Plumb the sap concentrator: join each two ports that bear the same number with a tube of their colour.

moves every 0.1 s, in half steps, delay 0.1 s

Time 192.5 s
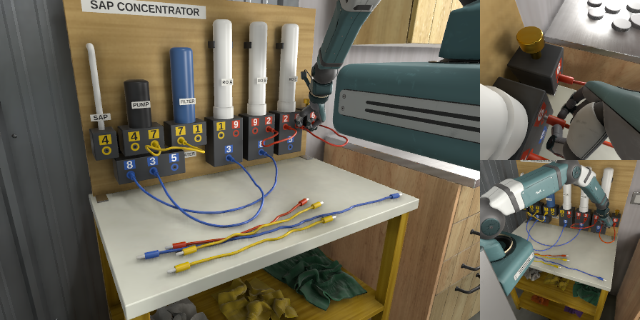C518 R557566530438575523577552537006t517532607i518560608m506545563e573456435

R510498483t501500499i500502500m500499503
R504502494m500499506
Rm500500507
Rm500500506
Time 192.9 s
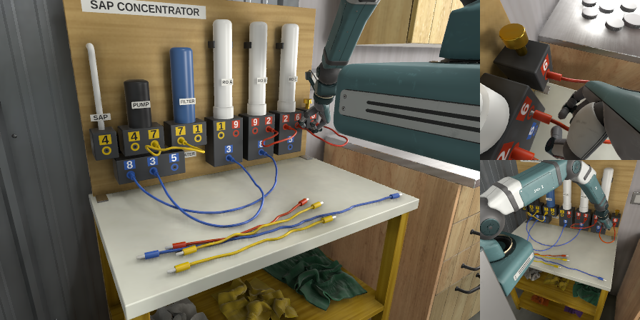C518 R559566527438575524577552537007t518531607i518562608m506544567e574454435

R500498500t500505500i500495500m500500506
R501498502500502500500
Ri501495500
R499500503t500502500i501495500
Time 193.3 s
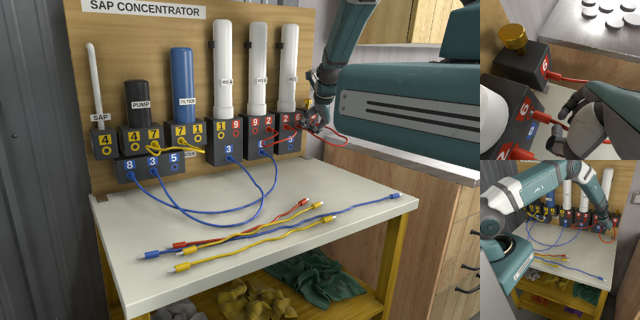C518 R559565527438575524577552536001t518535606i518559608m506544573e574454435

R497500503i501495500
R497500503500498500500t500501500i500495500
R497500503t500499499i500498499
R498500505t501503498i501495497m500500499
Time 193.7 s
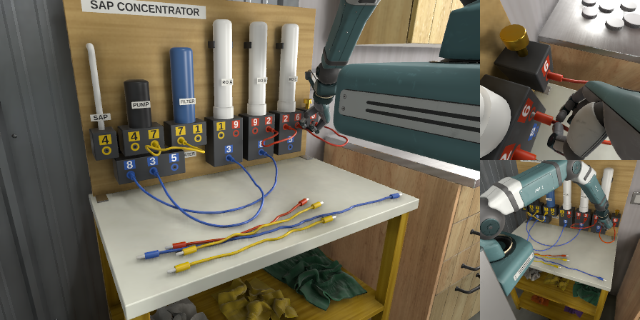C518 R559565528438575524577552537000t517536607i519554609m506544574e574455435

R495500509t501508496i502492495m500500497
R493498514t501510495i502491494
R490496517i501491495m500500497
R488496523502498499500m500500497
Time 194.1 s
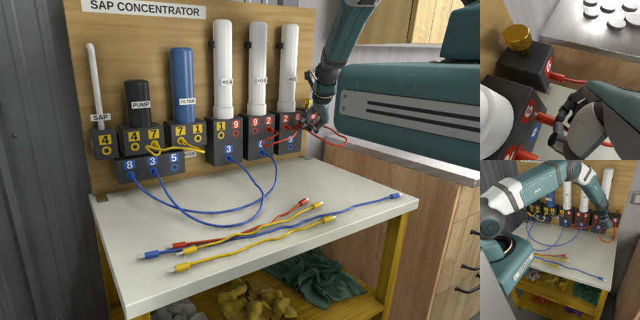C518 R558565529438575523577552536000t517537605i519552607m507544571e573457435

R486496528m500500497
R482494534502498499500m500500497
R483496531m500500497
R480496530m500500497
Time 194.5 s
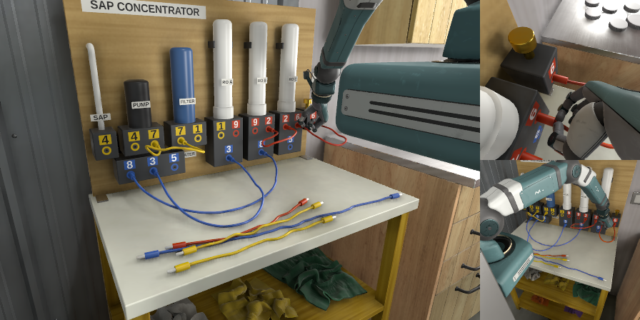C518 R558565530438575523577552536000t518537605i521552607m507544567e573459436

Rm500500497
R486498519m500500497
R492500508m500501498
R496502502
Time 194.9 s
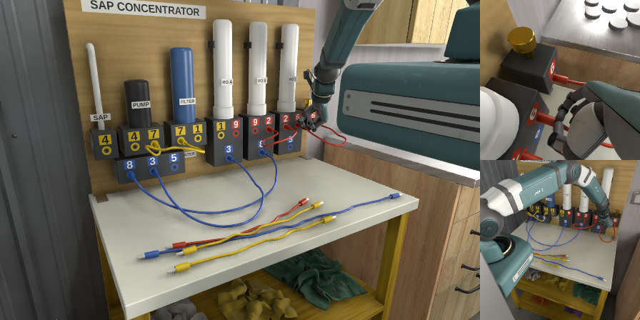C518 R558565530438575524577552537000t518537605i521552607m507544564e573457435

R499502498500500500500m500501499
R501500497
hold
hold
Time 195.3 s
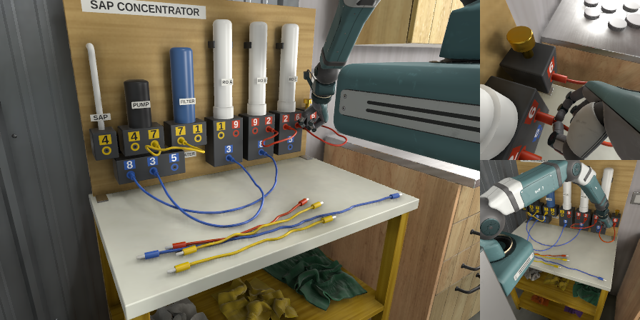C518 R558565530438575524577552537000t518537606i521552607m507545563e573456435

R500500500
R503498501t500506497i499495496m500499503
R504494500500500500500t500499499i498503499m500498507
R510486498t500494501i498510500m500499507
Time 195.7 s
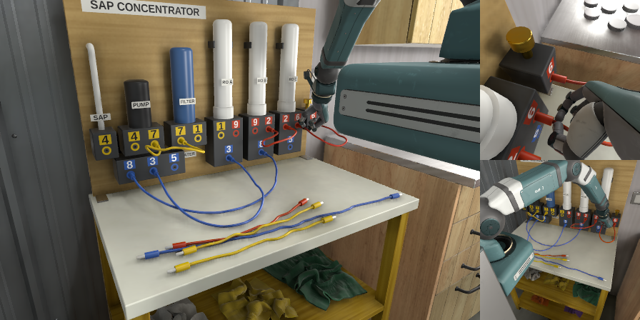C518 R558565530438575524577552537000t518537606i520552607m507544564e573456435

R519474490499500498500t500493501i498511500m500500506
R528464479500496496500m500500506
R531458465505486491500t500498500i499503500
R529460455505474487500
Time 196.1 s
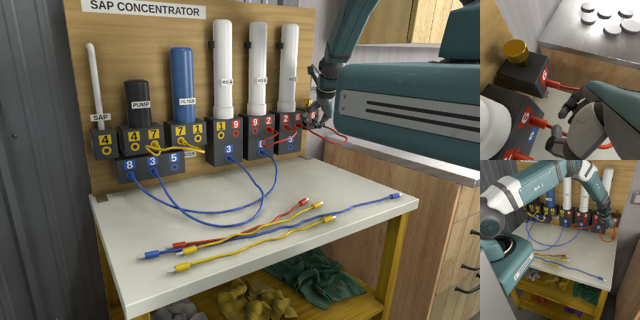C518 R563559527439576523577550539008t518531606i518563607m507543573e576446432

R520472446504468483500
R507484440506468482500
R498492438506468484500
R493496438504468483500
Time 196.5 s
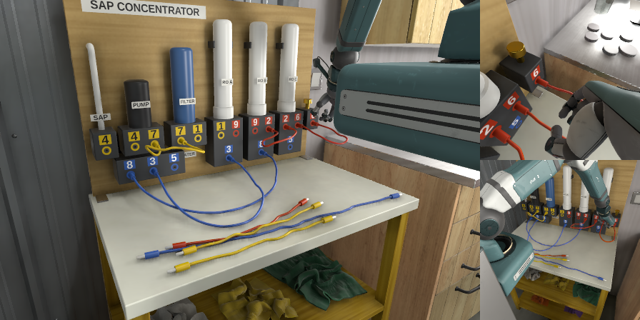C518 R567554512446583513571537561007t518531606i518563607m507543574e578435427

R490498439504468483500
R488500442504468483500
R487502443504468483500
R487504443505468485500
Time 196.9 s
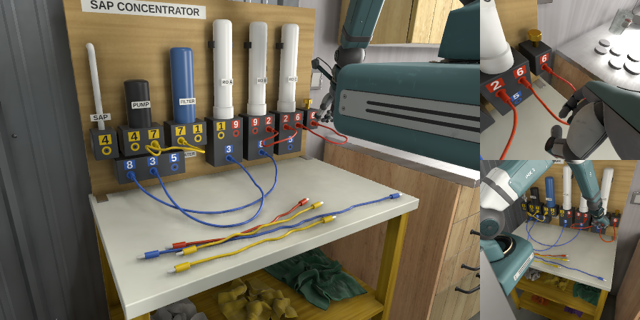C518 R565554499455589503558526577007t518531606i518563607m507543574e577428423

R487504443505468485500
R486504445505468485500
R484506446505468485500
R484508446505468485500
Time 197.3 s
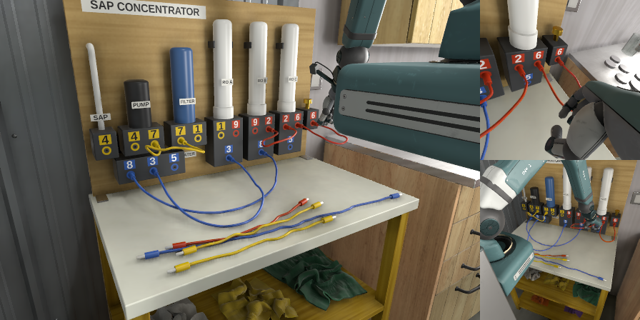C518 R563555487466594498540517590007t518531606i518563607m507543574e575424419

R486508445504468483500
R486510445506468484500
R484512448506470484500
R484516448506470484500
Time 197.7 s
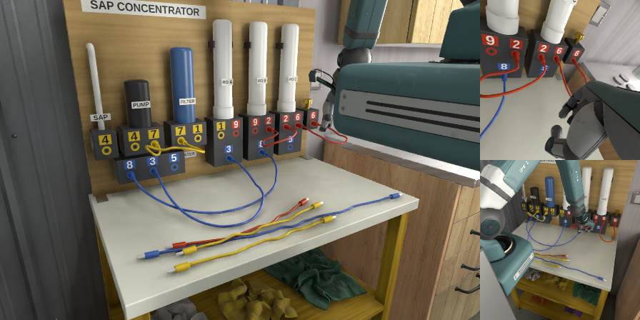C518 R561557476477597496522510597007t518531606i518563607m507543574e573422417

R485518450506468482500
R485520450506468482500
R484524452506470482500
R486530456506470484500
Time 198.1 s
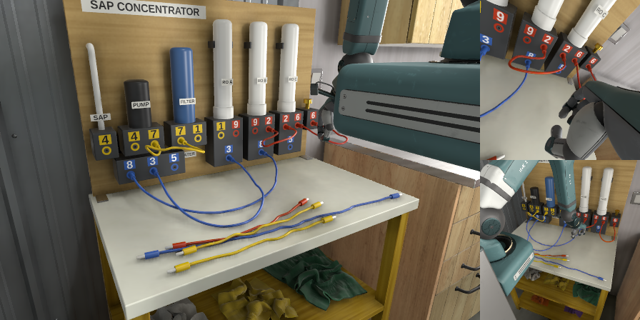C518 R559562464492600497497503600007t518531606i518563607m507543574e570423418

R487536460506470482500
R488538462506470482500
R490542465507470482500
R490548472507470482500
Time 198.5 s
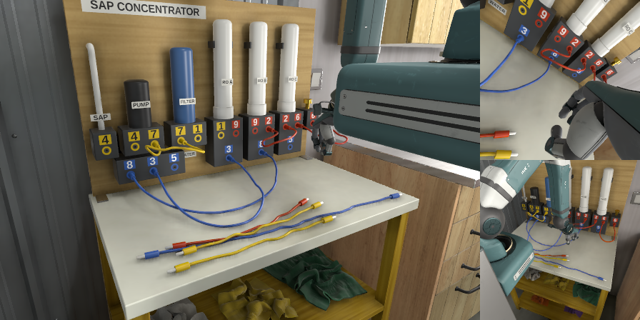C518 R557569457504600501477500597007t518531606i518563607m507543574e566429422

R491550473507470482500
R492550477508470483500
R492552477510470483500
R491552480510472483500
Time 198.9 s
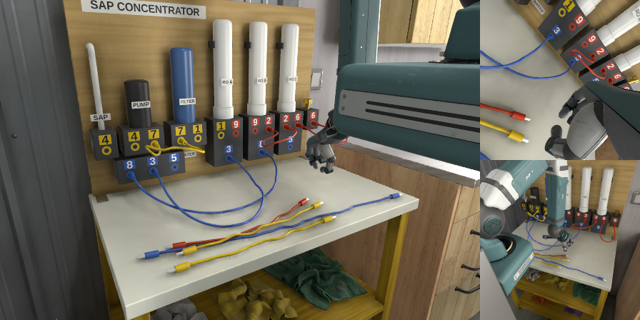C518 R556581452518598511453499588007t518531606i518563607m507543574e562441428

R493546483506476484500
R495536487505480487500
R496524491505486491500
R497516493504490494500
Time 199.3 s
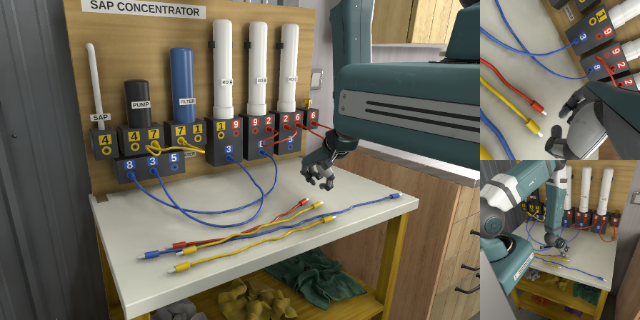C518 R555589449525595518441500580007t518531606i518563607m507543574e559450431

R498508496
hold
hold
R502512499499498498500
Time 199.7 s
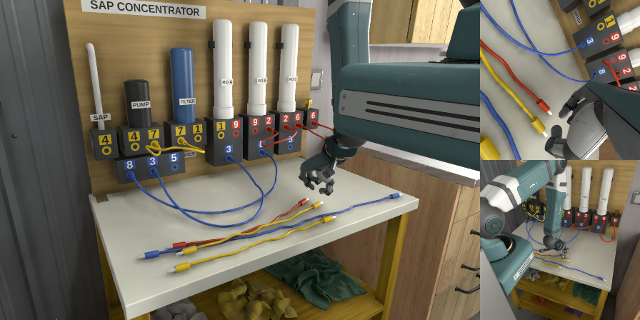C518 R555590449526594520438500579007t518531606i518563607m507543574e558452431

R503526497498494494500
R503534497497494493500
R500534500498494494500
R500528500498494494500
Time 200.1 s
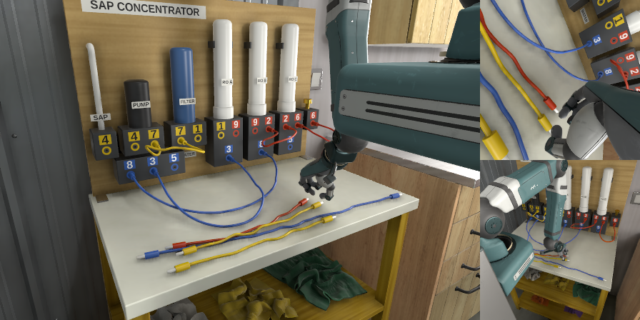C518 R556596448529594520435504576007t518531606i518563607m507543574e558458433

R500520500
R505522491
R512522486
R509514490
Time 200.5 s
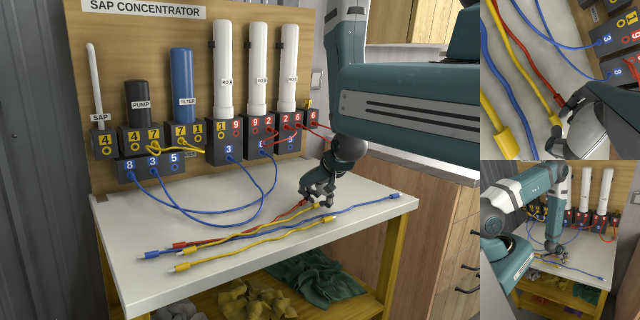C518 R556601447530593520434506575007t518531606i518563607m507543574e558463434

R503504497500500500500
hold
hold
hold
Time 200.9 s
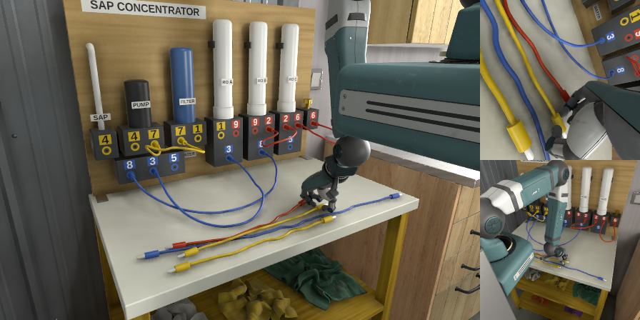C518 R557602446530593520434506575007t518531606i518563607m507543574e558463434

Rt500504500i501496500
Rt500505500
Ri500496500
Rt500501500
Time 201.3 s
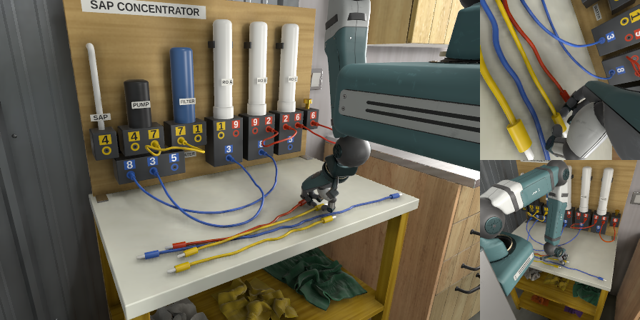C518 R557602446530593520434506575003t518534606i519561607m507543574e558463434

R500500500503494497500t500499499
R500500500505486491500t500501498i500497498m500500497
R500502500507480486500t500504497i501495497
R500500500508476483500i501496498m500500497
